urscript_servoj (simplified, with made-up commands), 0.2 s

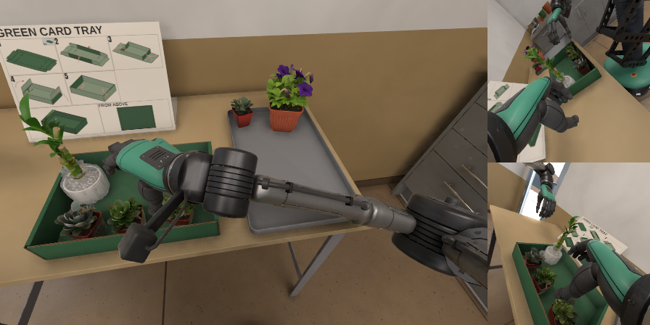R joints 51 28 -64 130 20 -60 46, 398 122 960, 24 42 -88, 66 60 46, 83, tips 15 -2 124, 21 96 125, 4 96 125, -12 96 122, -28 97 106. L joints 70 61 -38 53 105 -111 -96, 483 471 964, 0 -7 -100, 2 100 -7, 37, tips 15 -21 124, 21 -73 126, 4 -73 125, -12 -73 121, -27 -75 109. Torso joints 233. Base. Head -10 40. Camera 142 -15 1282, 66 -13 -74, -17 -99 2
right: servoj([0.8944, 0.4877, -1.1203, 2.2693, 0.3434, -1.0477, 0.8057])
right: rq_move(36)
right: set_thumb([0.015, -0.002, 0.124])
right: set_index([0.021, 0.096, 0.125])
right: set_middle([0.004, 0.096, 0.125])
right: set_ring([-0.012, 0.096, 0.122])
right: set_little([-0.028, 0.097, 0.106])
left: servoj([1.2151, 1.0640, -0.6664, 0.9174, 1.8302, -1.9416, -1.6774])
left: rq_move(157)
left: set_thumb([0.015, -0.021, 0.124])
left: set_index([0.021, -0.073, 0.126])
left: set_middle([0.004, -0.073, 0.125])
left: set_ring([-0.012, -0.073, 0.121])
left: set_little([-0.027, -0.075, 0.109])
set_torso([0.233])
set_base([0.000, 0.000, 0.0000])
set_head([-0.1734, 0.6998])

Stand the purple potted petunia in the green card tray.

right: servoj([0.7033, 0.6427, -1.0227, 2.4094, 0.0930, -1.0049, 1.0206])
right: rq_move(15)
right: set_thumb([0.015, -0.007, 0.124])
right: set_index([0.021, 0.101, 0.125])
right: set_middle([0.004, 0.101, 0.125])
right: set_ring([-0.012, 0.102, 0.122])
right: set_little([-0.028, 0.101, 0.104])
left: servoj([1.2136, 1.0635, -0.6674, 0.9171, 1.8288, -1.9398, -1.6787])
left: set_index([0.021, -0.072, 0.126])
set_base([0.000, 0.000, 0.0001])
set_head([-0.1722, 0.6998])
